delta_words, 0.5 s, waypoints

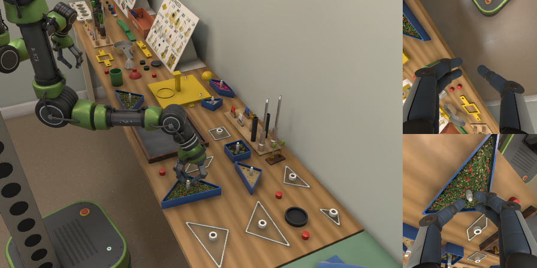R -37 910 910, -9 99 4, -93 -10 36, 16, tips 0 -17 145, 12 16 147, -12 16 147. L -570 840 1556, 25 97 -5, -95 25 19, 25, tips 0 22 145, 12 -21 146, -12 -21 146. Base. Camera 1774, 0 62 78, 100 0 0

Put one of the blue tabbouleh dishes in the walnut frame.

R right 1 down 11 away 1 tipaway 0 close 15t500510500i500496500m500491500 L right 127 down 16 near 60 tipaway 2 cw 35 tipleft 3 open 2t500501500i500500501m500500501
